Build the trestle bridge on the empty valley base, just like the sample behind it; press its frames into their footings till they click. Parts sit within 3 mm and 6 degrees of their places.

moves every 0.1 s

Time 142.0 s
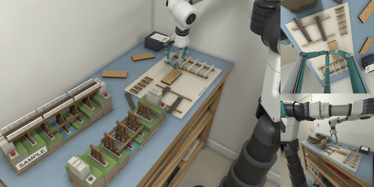C541 R543666490498598521493479598010t500490700i510506701m490506701e617575526

R465479436500488500500
R465480435500488500500
R465480435500488500500
R465480435500488500500
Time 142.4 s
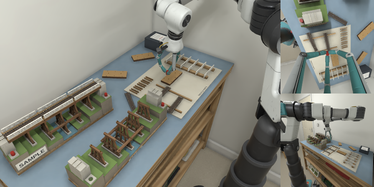C541 R532660470496598520480479596010t500490700i510506701m490506701e591578526

R465480436499488500500e420504479
R465481436499488500500
R465484435500488500500
R465488435500488500500
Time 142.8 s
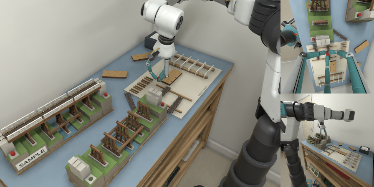C541 R520655450493598519467480592010t500490700i510506701m490506701e564580518

R465492434500488500500
R464494434500488501500
R465496434500488501500
R465497434500488501500
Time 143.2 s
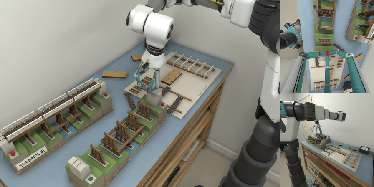C541 R508653430491598519456479587010t500490700i510506701m490506701e541580503

R465497433499488501500
R465497433499488501500e456500446
R465497434499488501500e461497446
R465497434500488501500
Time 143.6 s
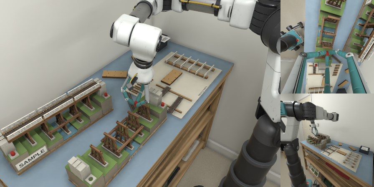C541 R496653409489598517445480581010t500490700i510506701m490506701e525581485

R464498434500488501500
R464498434500488501500
R464497434499488501500
R464497434499488501500
